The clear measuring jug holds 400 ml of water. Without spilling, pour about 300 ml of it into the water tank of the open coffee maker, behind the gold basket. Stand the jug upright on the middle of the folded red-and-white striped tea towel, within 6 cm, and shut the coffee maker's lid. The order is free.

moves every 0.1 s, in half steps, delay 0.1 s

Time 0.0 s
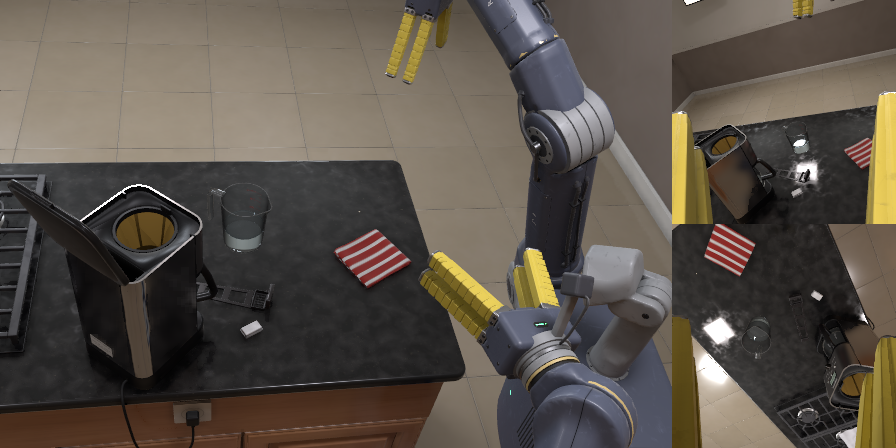C546 R552661508500600500454500411110e600648453 L562659396468507595594518530110e561712278

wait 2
R500502504
R501506509501502497500
R502510515501504494500
R501512521500506493500
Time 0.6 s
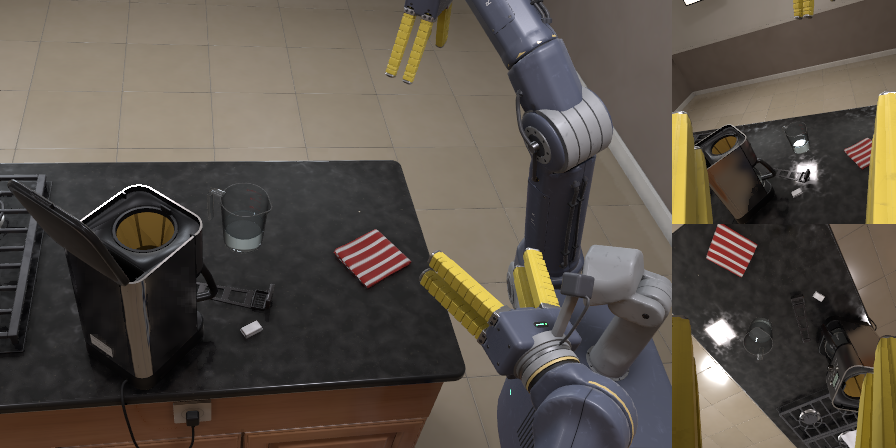C546 R552662509501600500453501412110e600648453 L562659396469507595594518530110e561712278

R503516527502506492500
R506520532502506489500e471508507
R508522535502508489500e465510508
R510524541503510486500e463512512
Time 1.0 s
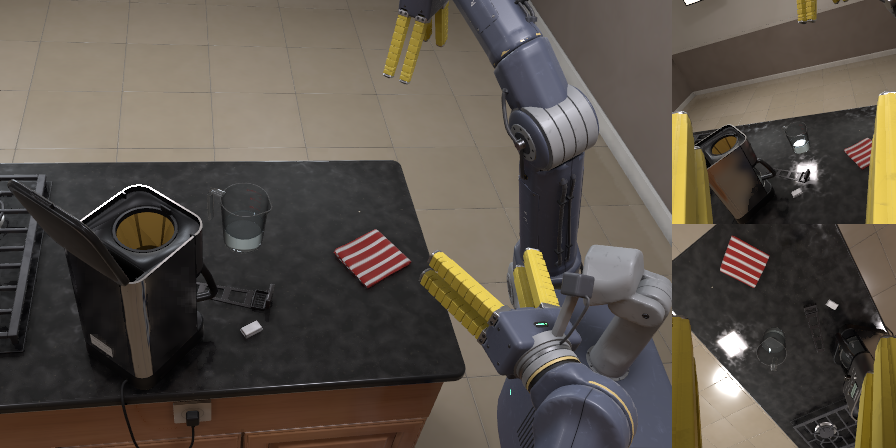C546 R553665515508600501449505414110e596649455 L562659396468507595594518530110e561712278

R514528545504512483500e460512516
R516530547504512481500e457516515
R518530548503514479500e452518518
R525530551505516478500e448522519
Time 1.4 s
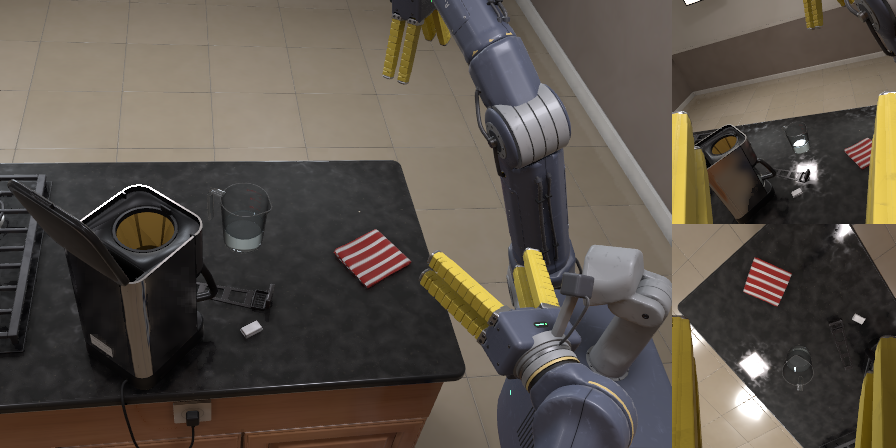C546 R557672525522598502442515420110e585653459 L562659396468507595594518530110e561712278

R530530552504516476500e446524520
R534528547505516473500e442528520
R539528546505518471500e440532521
R542524544506518468500e438536522
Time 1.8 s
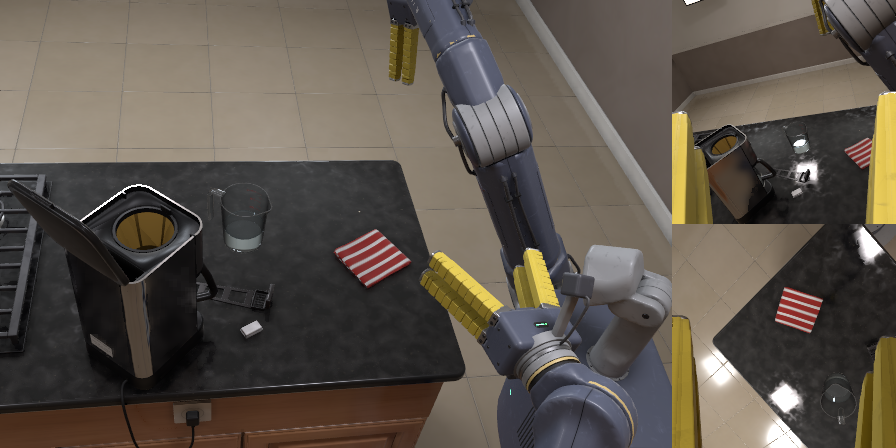C546 R563677535537593501437526427110e576657462 L562659396468507595594518530110e561712278

R546518539505520466500e435542525
R547514534505520466500e433546526
R550508527505522464500e433550526
R552500519504524462500e434556527
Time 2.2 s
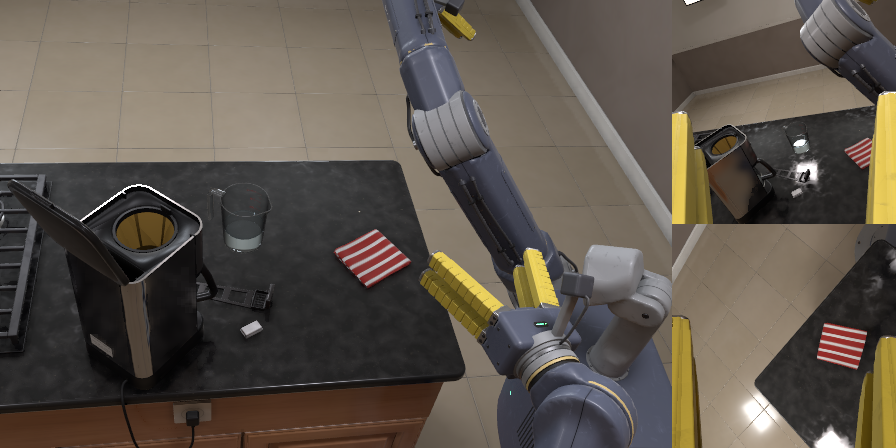C546 R573681543558582497435543437110e563665468 L562659396468507595594518530110e561712278

R551494510505524459500e433560528
R548486501505524459500e434566527
R545478488507528458500e435572529
R544466479510532456500e440574536
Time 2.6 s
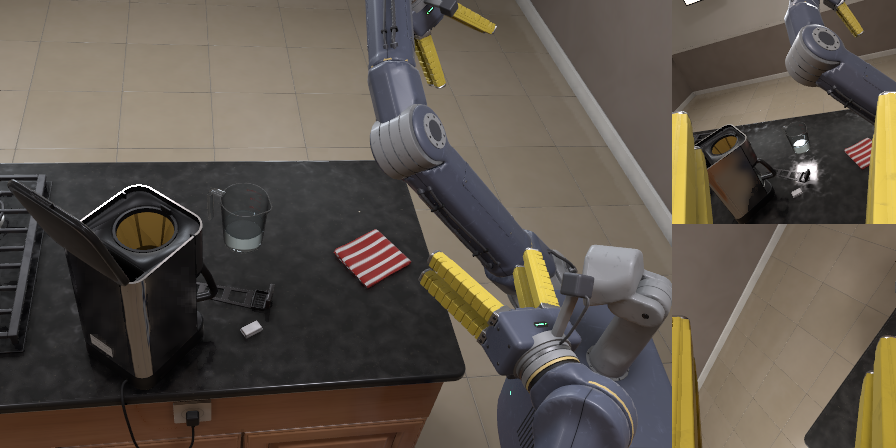C546 R584679544577562487440563451110e550677474 L562659396468507595594518530110e561712278

R545450469514540455500e448572542
R547432458524546456500e462560552
R548420448533552455500
R543416437539558454500
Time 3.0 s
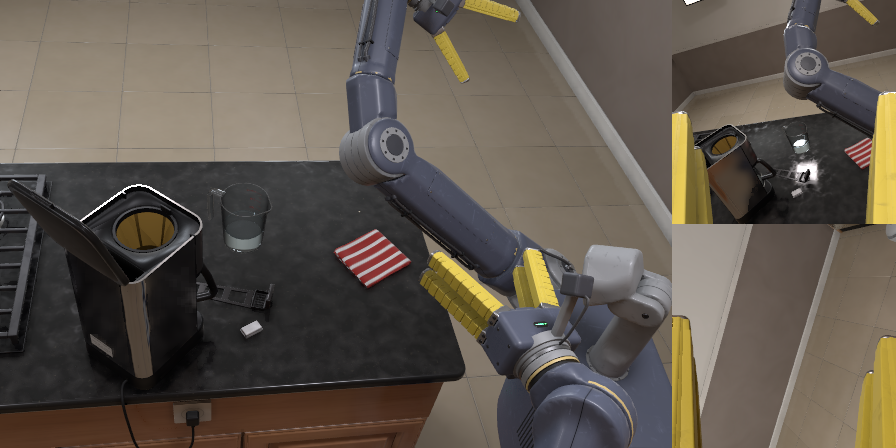C546 R593668537586540469452585478110e539691482 L562659396468507595594518530110e561712278

R531414429542560450500
R512418421542560447500e496534569
R492422413541560446500e499536569
R470432408539560442500e500536567
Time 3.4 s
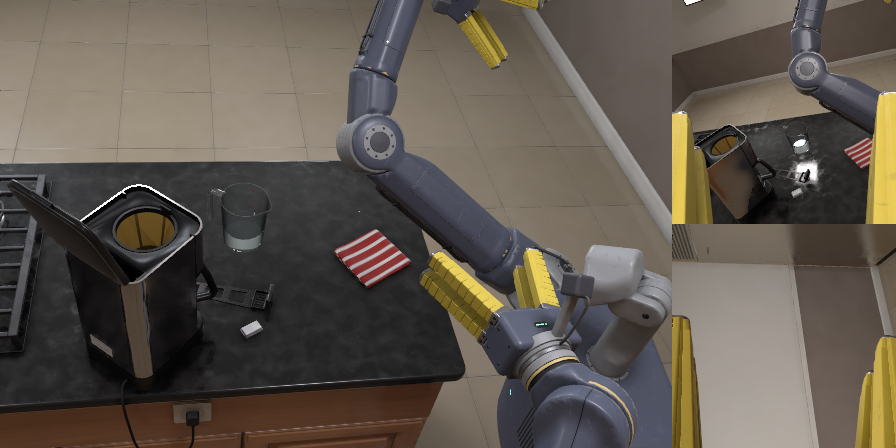C546 R598648518576523440491596526110e538699499 L562659396468507595594518530110e561712278

R451442403536562442500
R427454404535562440500
R409468408535562440500
R391484413533562439500
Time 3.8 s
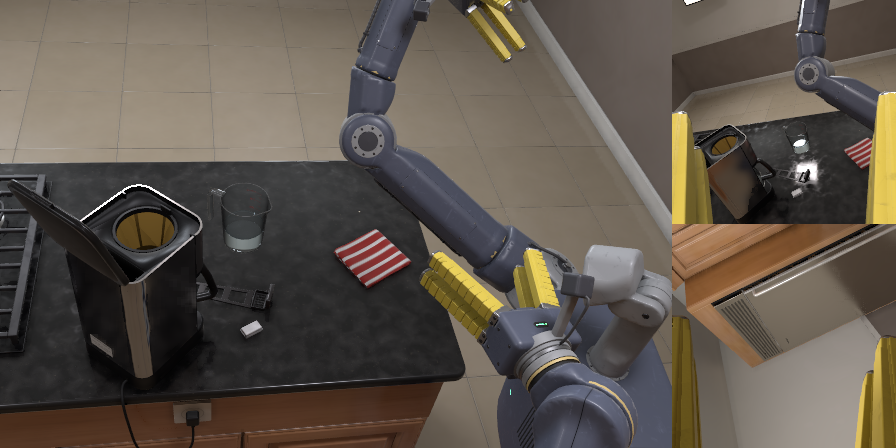C546 R583638498552516416545578543110e539706511 L562659396468507595594518530110e561712278

R375500423530564439500
R362516436530564439500e516540566
R352534449528564440500e520540565
R346552462526564441500e519540559
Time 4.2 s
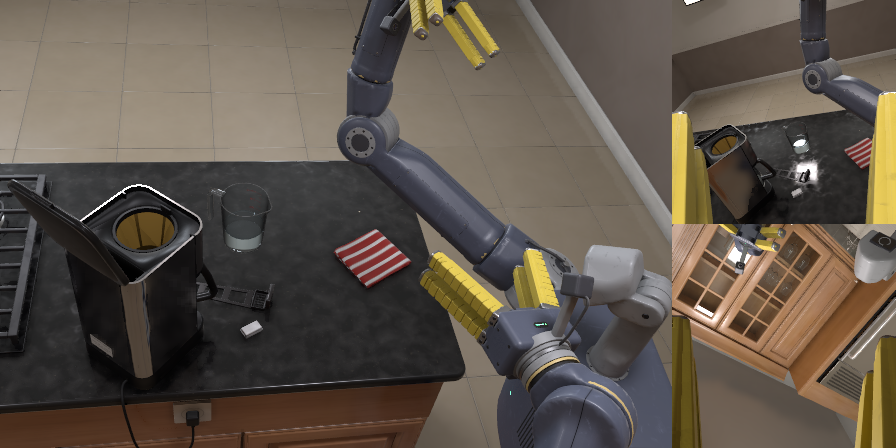C546 R559640485523519405584545529110e540712520 L562659396468507595594518530110e561712278

R344570478525564442500e518538555
R346584496525562442500e523538554
R349598512523562443500e524536553
R353610526522562446500e525536551
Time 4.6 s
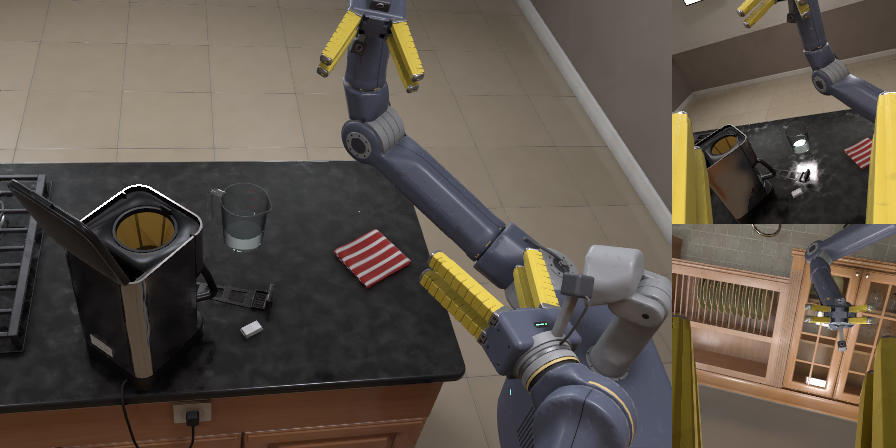C546 R522659481489537408599497487110e545722534 L562659396468507595594518530110e561712278

R365622541523562450500e525536548
R378630554522560453500e527534547
R391636567522558456500e531532545
R404640577522558456500
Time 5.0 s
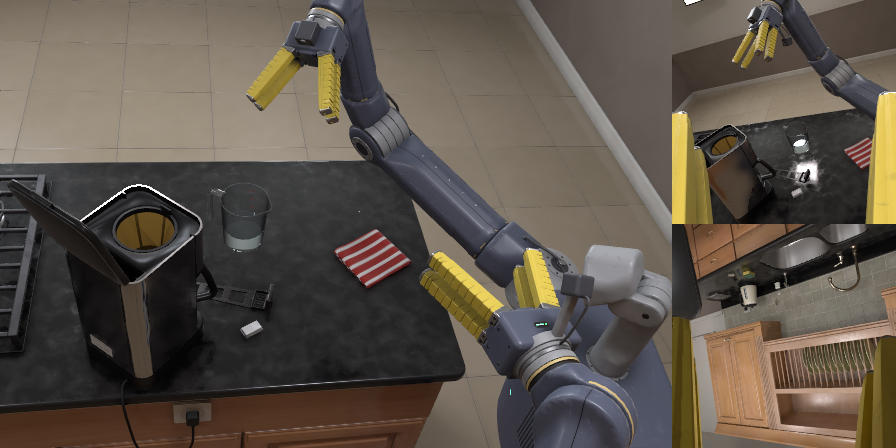C546 R498683490471556422582473450110e549728541 L562659396468507595594518530110e561712278

R419642585521556458500
R435640588522552460500
R448638594522550464500e532524536
R462634597522548467500e534522535
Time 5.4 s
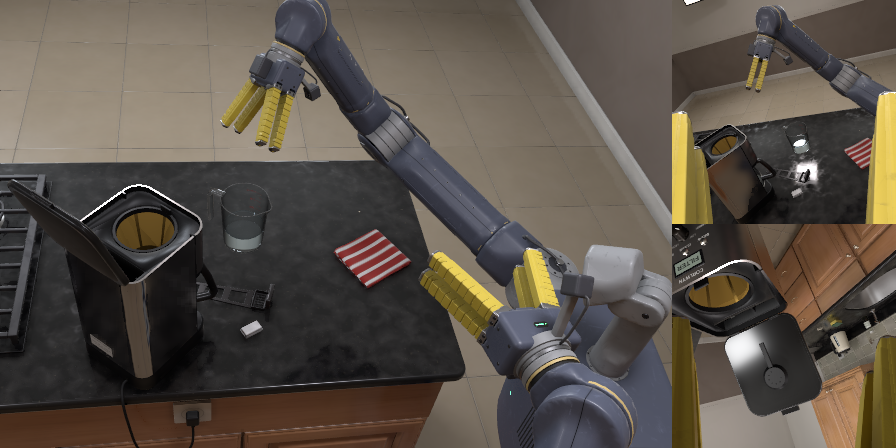C546 R482713507465576445546463420110e555735549 L562659396468507595594518530110e561712278

R477630598521546470500e532524532
R486624594521542470500e530522528
R497616592521538473500e528520525
R505608589520534476500e527518523
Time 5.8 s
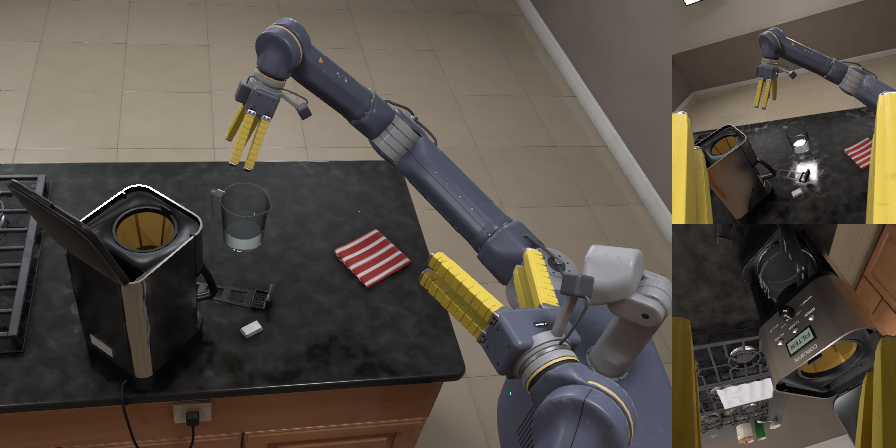C546 R477743530471591470506471404110e563741557 L562659396468507595594518530110e561712278

R511598585518532477500e526518522
R516590578518530479500e524516520
R520582573517526482500e523514518
R523572566515524483500
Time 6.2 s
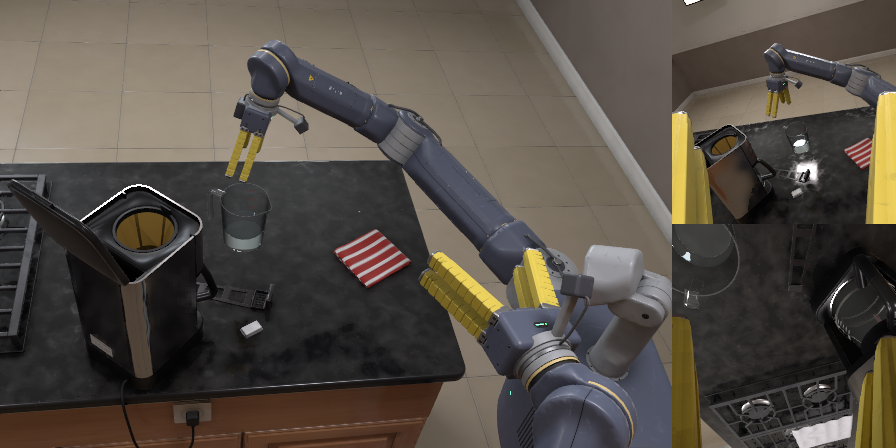C546 R480761545480597486484482403110e567744561 L562659396468507595594518530110e561712278

R523562559515520486500
R522552550513518487500
R521544544510514489500
R518536536509512492500
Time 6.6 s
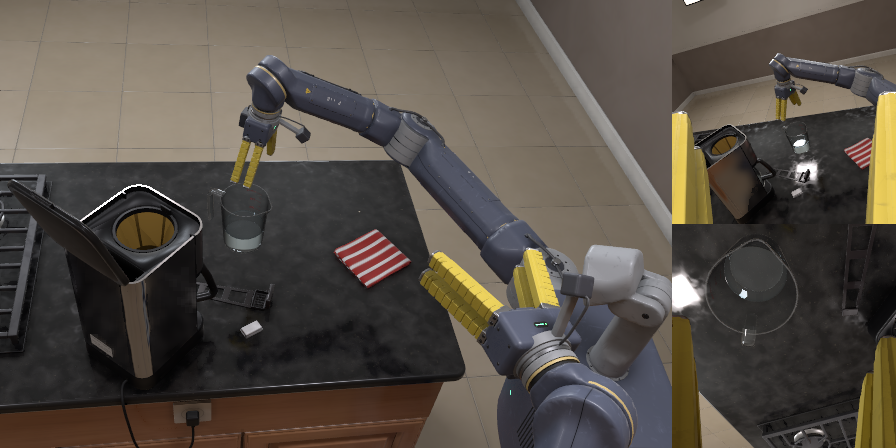C546 R485775559490599498468495405110e572747564 L562659396469507595594518530110e561712278

R514528529507510493500
R510520520504506495500
R506512510502504496500
hold
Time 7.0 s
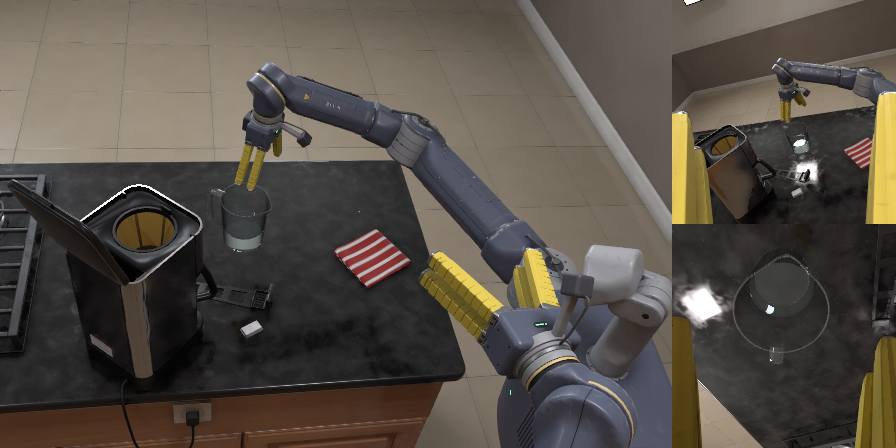C546 R488779563493600502463499407110e573749565 L562659396468507595594518530110e561712278

R500500500
hold
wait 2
E487502
E463506
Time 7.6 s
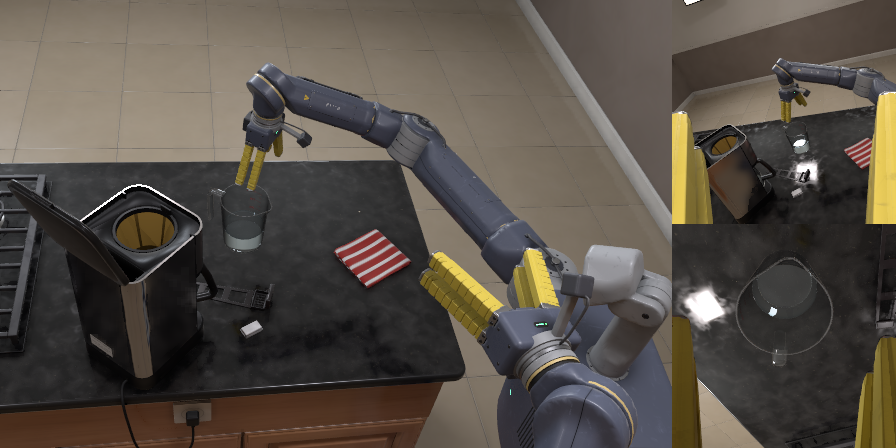C546 R488780563494600503462500407110e573749565 L562659396468507595594518530110e561712278

E441510
E436512
E452509
hold
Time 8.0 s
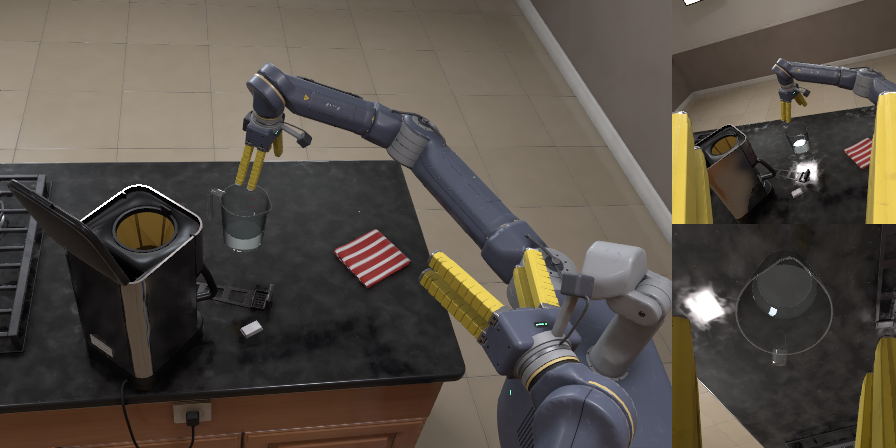C546 R488780563494600503462500407110e573749565 L562659396469507595594518530110e561712278

hold
hold
hold
hold
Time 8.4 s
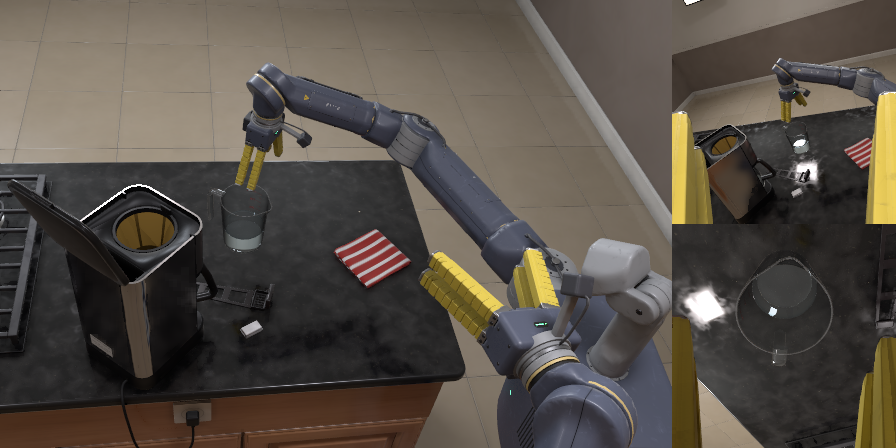C546 R488780563494600503462500407110e573749565 L562659396469507595594518530110e561712278

hold
R492502503500498503460
R482506508502498504460
R467512513502500504460
R453518517502500504500
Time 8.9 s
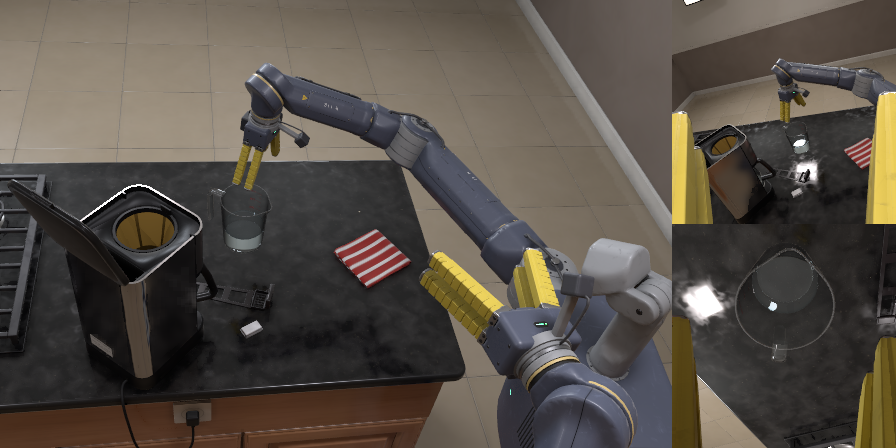C546 R485780564492600503463500407110e572749564 L562659396468507595594518530110e561712278

R435526522503500505500
R422536527503500508460
R418550529505500510460
R424564529506500508464
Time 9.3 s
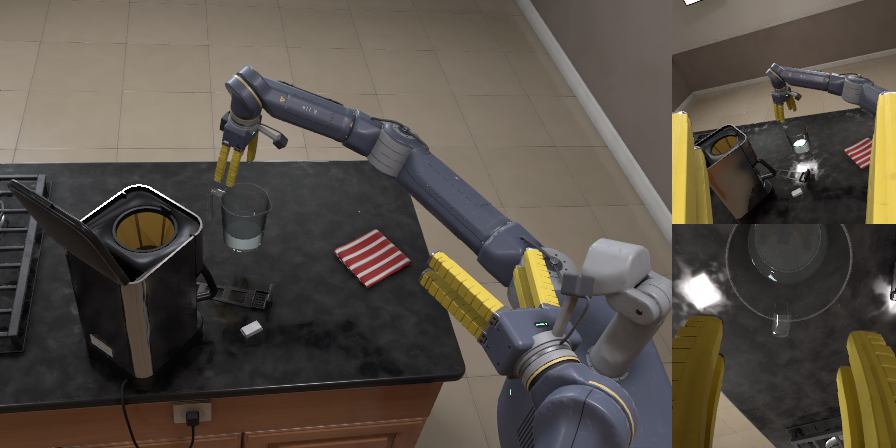C546 R471787569488599504463499407074e562751558 L562659396468507595594518530110e561712278

R438576522505500507500
R453584517
R471580512
R483572507
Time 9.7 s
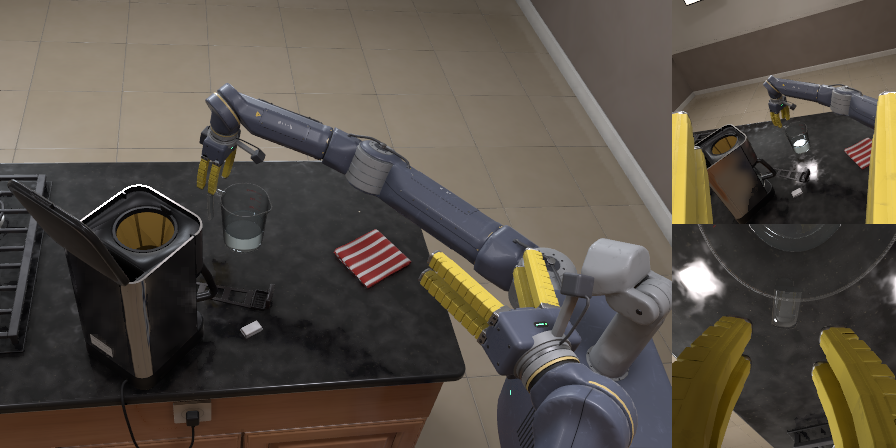C546 R459803574485599505463499407046e551756547 L562659396468507595594518530110e561712278

R492558503
R496544502
R499534501
R500530500
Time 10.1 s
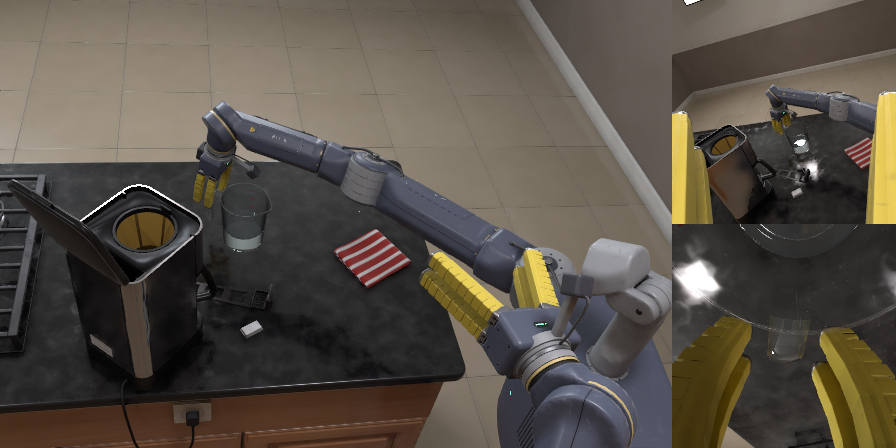C546 R458814574485599506463500407046e548762545 L562659396468507595594518530110e561712278

R500526500
R500524500
R500518500
R499512501
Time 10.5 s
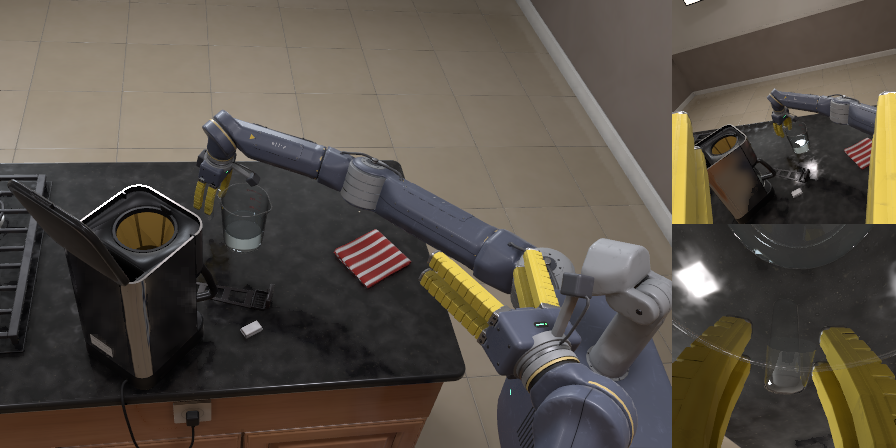C546 R458820574485599506463500407046e549766544 L562659396468507595594518530110e561712278

R500506500
R500504500
hold
R500500500500500500460
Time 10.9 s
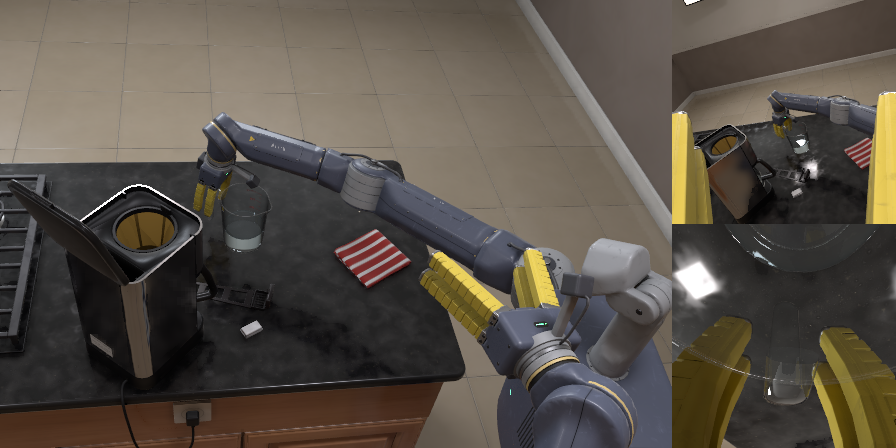C546 R458821574485599506463500407046e549766544 L562659396469507595594518530110e561712278

R500500500500500500460
R500500500500500500460
hold
R500500500500500500460
R500500500500500500469
